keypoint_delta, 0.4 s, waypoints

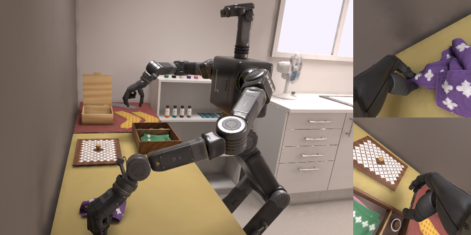R -203 384 1510, 0 100 0, -97 0 -25, 50, tips 15 14 124, 23 79 125, 7 79 125, -10 40 66, -22 39 60. L -182 571 717, 0 100 0, 87 0 50, 0, tips 14 -35 126, 23 -49 125, 8 -49 126, -10 -40 61, -21 -40 55. Base. Camera 587, 2 28 96, 100 -7 0

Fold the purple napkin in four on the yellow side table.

R499493501504501472494497475t500499500i500500500m500500500r500500500l501501499 L499441500501501500501501500t503477492i497511496m498509495r500500496l500500497 B500500500
